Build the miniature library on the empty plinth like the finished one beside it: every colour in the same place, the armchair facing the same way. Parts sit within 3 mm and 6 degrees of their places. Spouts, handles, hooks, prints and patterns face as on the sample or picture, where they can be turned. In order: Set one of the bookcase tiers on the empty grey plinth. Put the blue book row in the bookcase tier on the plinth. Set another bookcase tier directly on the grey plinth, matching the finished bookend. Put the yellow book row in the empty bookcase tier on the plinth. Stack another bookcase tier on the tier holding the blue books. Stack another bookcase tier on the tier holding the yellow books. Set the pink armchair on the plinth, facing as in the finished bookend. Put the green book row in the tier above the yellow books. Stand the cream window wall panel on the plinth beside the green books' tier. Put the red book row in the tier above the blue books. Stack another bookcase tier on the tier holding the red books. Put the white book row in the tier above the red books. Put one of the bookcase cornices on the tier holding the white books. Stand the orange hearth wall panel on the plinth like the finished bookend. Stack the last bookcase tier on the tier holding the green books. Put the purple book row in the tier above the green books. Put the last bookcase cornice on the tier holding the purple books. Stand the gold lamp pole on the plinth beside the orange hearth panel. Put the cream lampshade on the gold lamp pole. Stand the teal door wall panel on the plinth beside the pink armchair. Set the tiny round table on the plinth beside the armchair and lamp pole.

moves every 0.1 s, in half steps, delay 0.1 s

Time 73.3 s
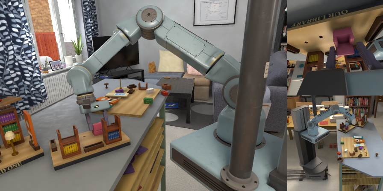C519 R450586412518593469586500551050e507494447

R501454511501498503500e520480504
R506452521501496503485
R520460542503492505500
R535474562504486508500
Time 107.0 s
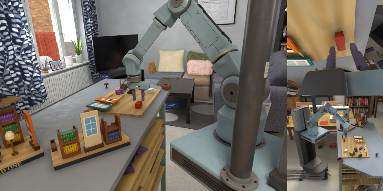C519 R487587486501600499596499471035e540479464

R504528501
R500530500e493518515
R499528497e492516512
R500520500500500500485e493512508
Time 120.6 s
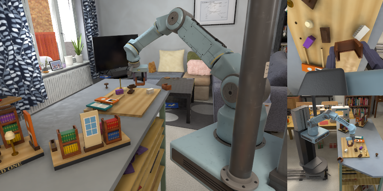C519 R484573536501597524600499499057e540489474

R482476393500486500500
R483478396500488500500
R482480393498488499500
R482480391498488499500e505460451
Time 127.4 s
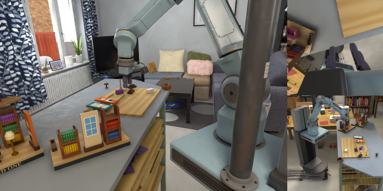C519 R481560459493599513528489595035e551463446

R535518599498462493500
R534520603498462493500
R533520601498464493500
R535522601499464496500e531536567
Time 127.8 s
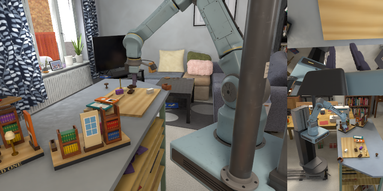C519 R489564481495599509500491600035e557469459

R537522602497462495500
R538524604497462495500
R535524601497462495500
R535526599497462495500
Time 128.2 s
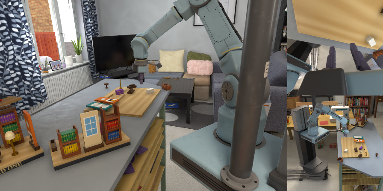C519 R497569504497600505472494596035e563478473

R535528599497462495500
R535530599497464495500
R535532599497462497500
R533536594497464497500
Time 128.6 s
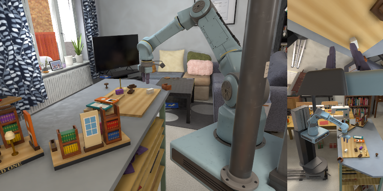C519 R504575525499600502446498584035e567490484

R528540582497468497500e507566544
R521542566497474497500
R513538538498486499500
R506530514
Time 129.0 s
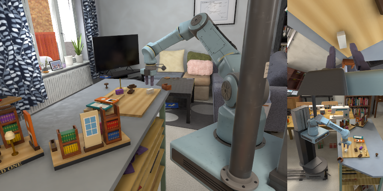C519 R509583539501600499432501573035e567500491

R503518505
hold
R498500499
hold
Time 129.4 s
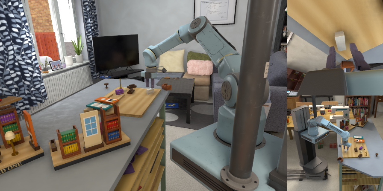C519 R510586540500600499432501573035e567504493

hold
hold
R498510499
R497520501503500499500
R497528501
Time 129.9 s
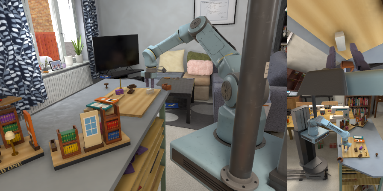C519 R509587540500600499432501573035e567504493

R498530499
R500528500
R502520501500500500485
R499510502
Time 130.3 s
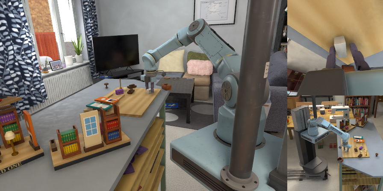C519 R509594540501600500432501573035e566507494

R497502503
R497500503
hold
R500500500500500500497
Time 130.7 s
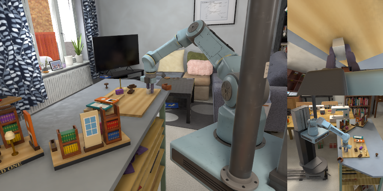C519 R509594541501600500432501573022e565508495

R500500500500500500497
R500496500500500500497
R500482500
R497464495
R493450477500502500500
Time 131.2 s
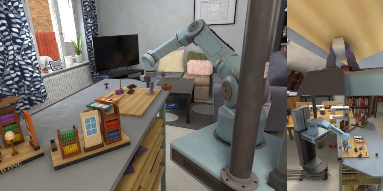C519 R509591540501600500432500573022e565506494

R487446454
R483446434500504500500e509448471
R478446417
R477452409498504499500
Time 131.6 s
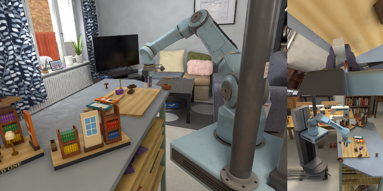C519 R505579527501600500434500575022e567494487

R473458405498506499500
R473462407
R473462405500504500500
R475464402500504500500
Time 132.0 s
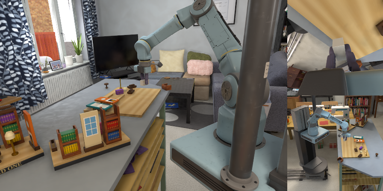C519 R499570506501600500436500577022e565482477

R473468401500504500500
R474470404498504499500e487466460
R472470403498504499500e487468462
R473472401500504500500e484468457
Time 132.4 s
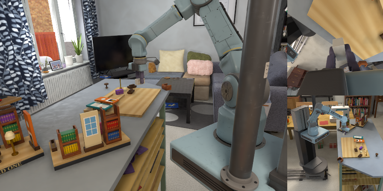C519 R494563485501600500439501579022e562474468

R473474401500504500500
R473476401498504499500
R474476404498506499500
R475478402
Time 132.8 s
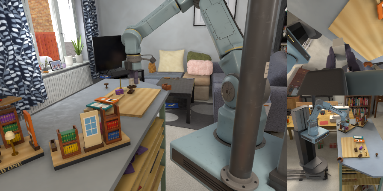C519 R488558464502600500442501581022e558467458

R473478399500504500500
R473482401500504500500
R473482401500504500500
R473484399500504500500e470494469
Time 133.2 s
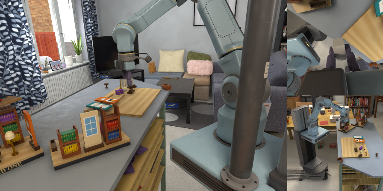C519 R482554444502600500444501583022e554464450

R473486399498504499500e467496471
R473490401498504499500e462498467
R473492401500504500500e460500466
R473496399500504500500
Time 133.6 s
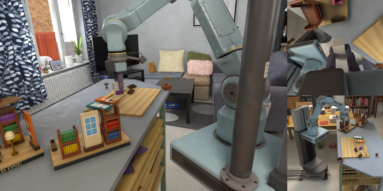C519 R476551420502600500447501585022e544463441

R473504405500504500500
R478514424500504500500
R485522443
R491528468
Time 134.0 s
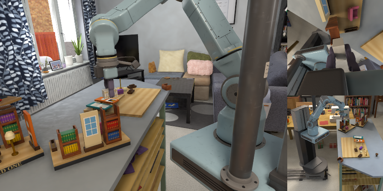C519 R471554402502600501449501586022e534465435

R497528489
R500516500
hold
hold
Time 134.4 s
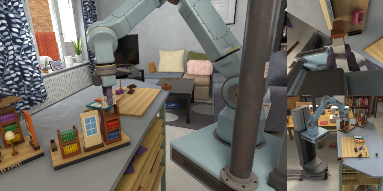C519 R470558401502600500449501586022e532467435

R500504500
R500508500500502500500
R500514500
R500522500
R500532500
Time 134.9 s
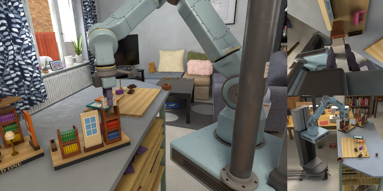C519 R471560401502600500450501586022e530468435

R500538500
R502536501
R502528501
R500516500
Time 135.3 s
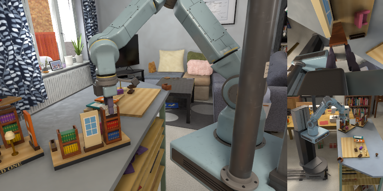C519 R471567401502600500450501586022e527470436

R500508500
R500504500
hold
hold
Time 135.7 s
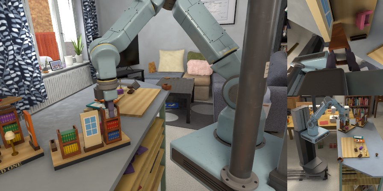C519 R471569401502600500450500586022e526471436

R500502500498500499509
hold
R500502500500500500500
R500500500
hold
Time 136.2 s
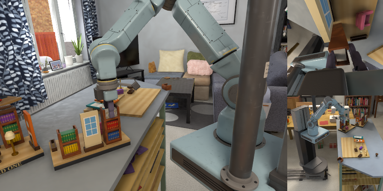C519 R471569401502600500450501587031e526471436

hold
R501498498
R504494495
R503480497e510494503
R500464500
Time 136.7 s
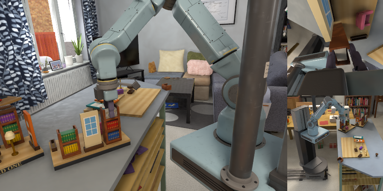C519 R471568400502600500450501586031e527470436

R500454513500502500500
R500454525500504500538
R500466552500508500500
R500482580500512500500
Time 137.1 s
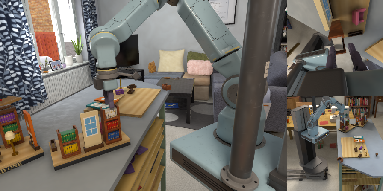C519 R471560403501600500451501587032e532467436

R499494601500516500500
R501502609500516500500
R500508611500516500500e521512545
R500510611500518500500e518516548
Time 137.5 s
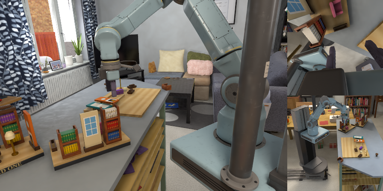C519 R471558426501600500462501592069e539467445

R501512614500518500500
R500514611500516500500
R500518613500518500500
R500518611500518500500
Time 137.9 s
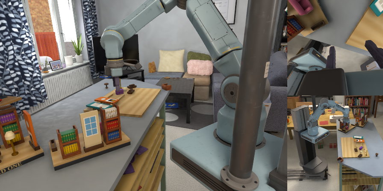C519 R471560447501600499473501596069e542470453

R503518610502516501500
R500518611502516501500
R500520611500518500500
R501522609500518500500e499542548
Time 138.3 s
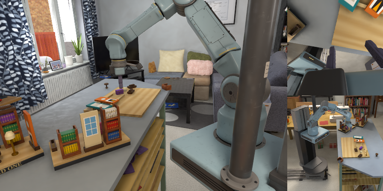C519 R472565475501600499487501599069e543478464

R501522609502516501500e497546547
R499522607502516501500
R501524609500516500500
R501526608500516500500
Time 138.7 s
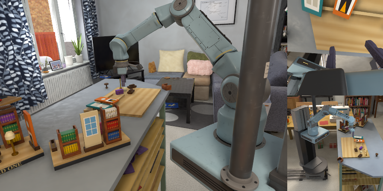C519 R472570499501600499500501600069e541488474

R501528608500516500500
R499530607502518501500
R499534607502518501500
R499536601500516500500
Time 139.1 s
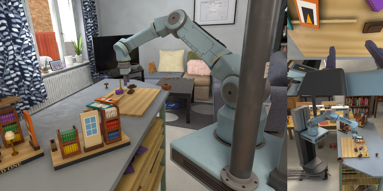C519 R472576522501600499513501599069e537503482

R500540586500514500500
R500542567502510501500
R500538540502506501500
R499530516
